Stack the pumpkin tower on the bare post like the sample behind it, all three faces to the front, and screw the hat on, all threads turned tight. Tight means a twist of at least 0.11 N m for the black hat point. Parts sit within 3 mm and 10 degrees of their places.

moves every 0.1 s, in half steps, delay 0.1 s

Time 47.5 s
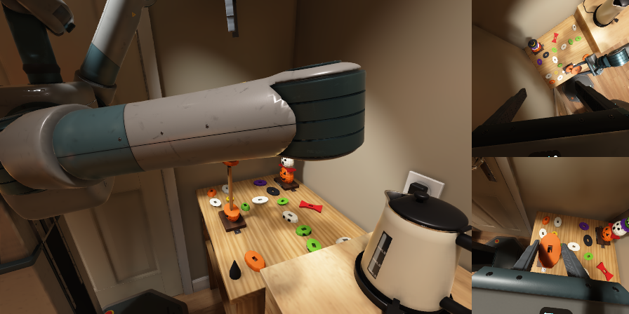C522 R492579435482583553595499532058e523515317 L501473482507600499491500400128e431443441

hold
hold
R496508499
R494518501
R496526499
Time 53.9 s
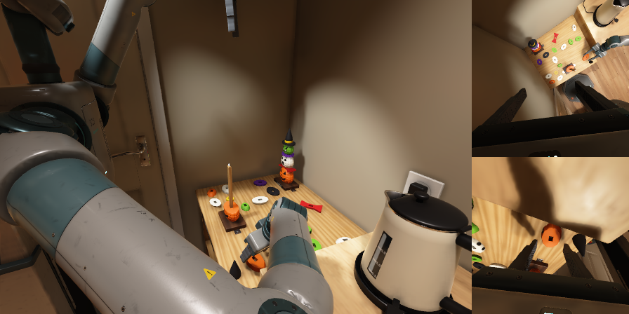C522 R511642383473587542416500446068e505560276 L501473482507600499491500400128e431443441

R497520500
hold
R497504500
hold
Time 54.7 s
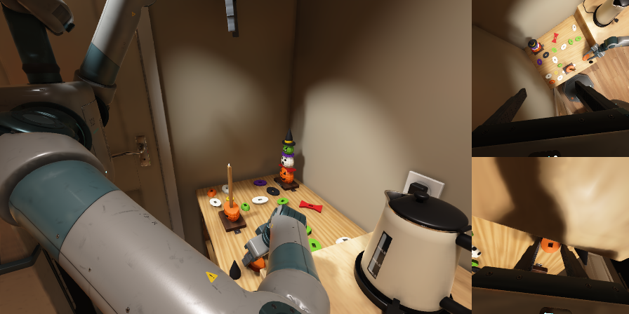C522 R511646383473587542416500446054e505563277 L501473482507600499491500400128e431443441

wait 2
R498466503498494499500
R495432506498482499500
R495398514497458498500
R490382520497434498500
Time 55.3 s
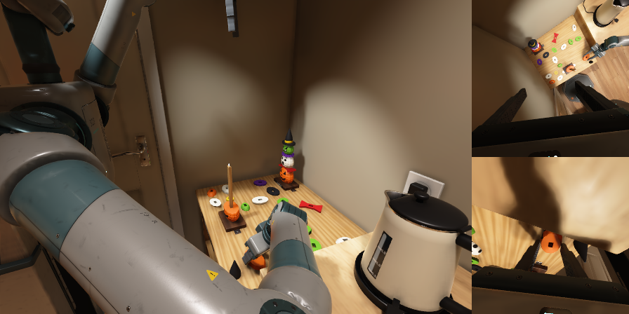C522 R511643383472587541417500444054e505561277 L501473482507600499491500400128e431443441

R488382526497412498500
R487388530497400498500e566454612
R487398533498394496500
R487402533498392496500
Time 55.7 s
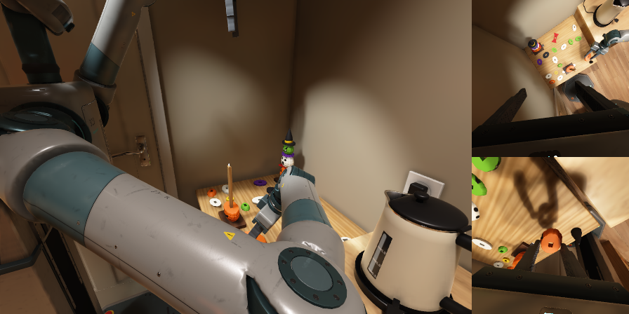C522 R510625387460588526446500416054e513555288 L501473482507600500491500400128e431443441

R486404535500390497500
R485406536500390497500
R485408539498390499500
R484408541498392499500e528420649
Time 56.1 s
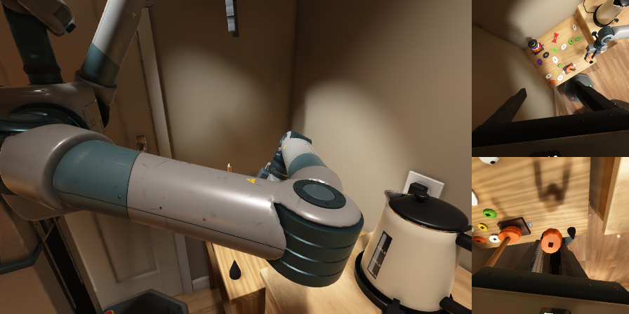C522 R508611392454589500501501400054e522548309 L501473482507600499491500400128e431443441

R485410544498392499500e519378647 Le508504506
R483410545500392500500e507344643
R482414547499392502500e490330646
R483414550497392500500e474338644
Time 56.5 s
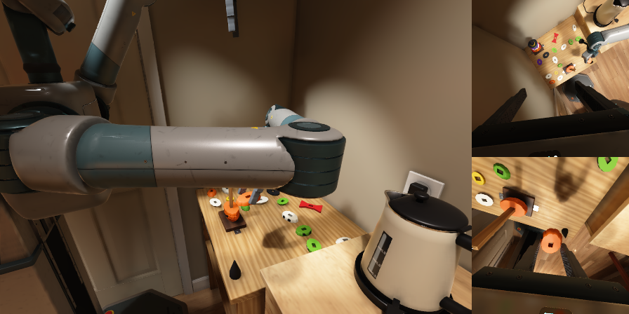C522 R506597399462589474557500418054e526532331 L501473482507600499491500400128e431443441

R480418553497392500500e460350640
R479422557497392500500e448364636
R475432566496392502500e436376635
R471442576494394501500e426388632
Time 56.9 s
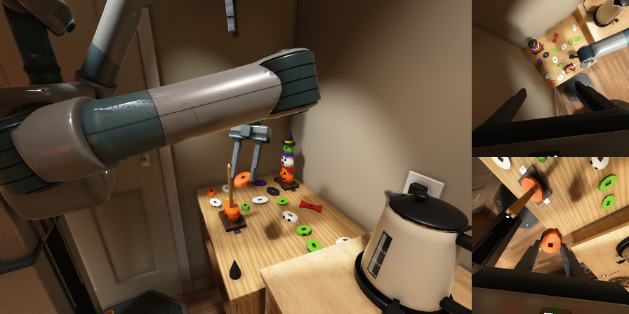C522 R504585407483588456593500463054e521507353 L501473483507600499491500400128e431443441

R464462591496402499500e422416634
R457480600496416499500e428454629
R455498596497438500500e441488611
R457508580498460499500
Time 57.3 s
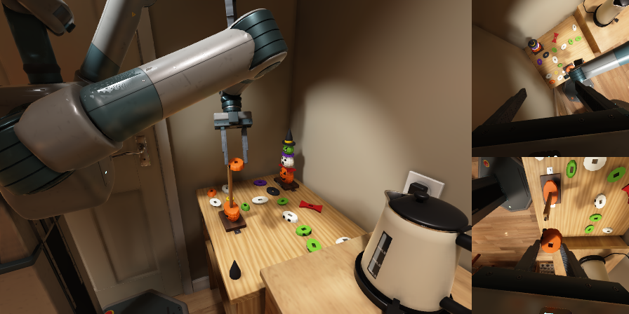C522 R499578420508587451599500516054e509492373 L501473483507600499491500400128e431443441

R470510553500480500500
hold
hold
hold
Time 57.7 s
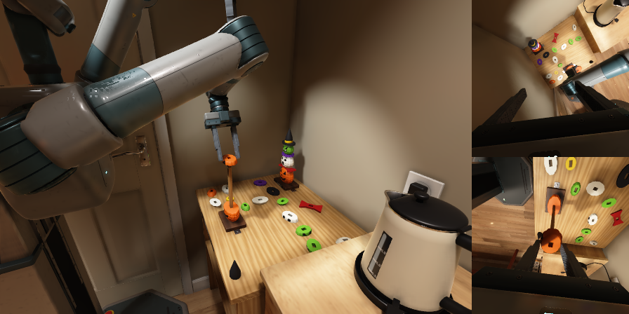C522 R494579430516586452595500532054e503493385 L501473483507600499491500400128e431443441

hold
hold
hold
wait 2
R500498497
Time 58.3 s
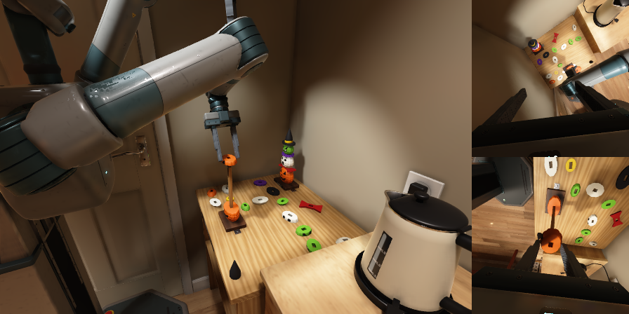C522 R493579431516587453595500533054e503493385 L501473483507600499491500400128e431443441

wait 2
R498508496500498500500
R498516496
R499524494
R498526496500498500500
R498524496
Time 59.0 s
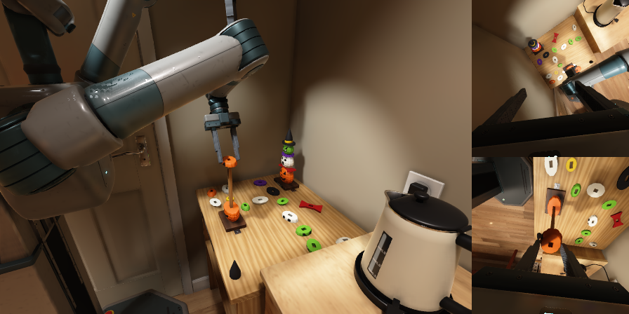C522 R494581430517587453594500533054e504494385 L501473483507600499491500400128e431443441

R497524498
R498530499
R498542499
R498566499
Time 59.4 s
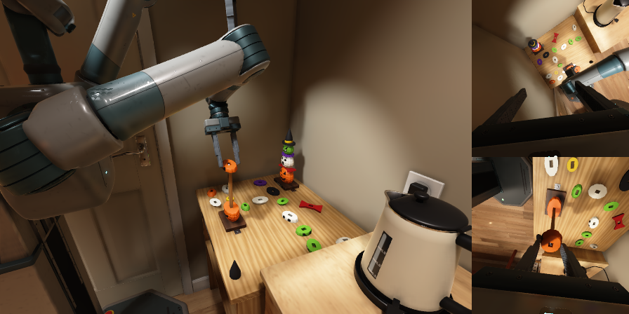C522 R493585430517587453594500534054e505497386 L501473483507600499491500400128e431443441

R500592497
R500618497
R500634497
R500638497e504590528
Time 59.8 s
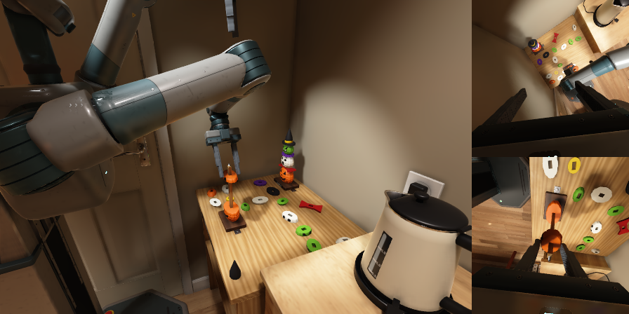C522 R494598430517586453594500534054e506505388 L501473483507600499491500400128e431443441

R498634499
R498616499
R498596499
R498568499
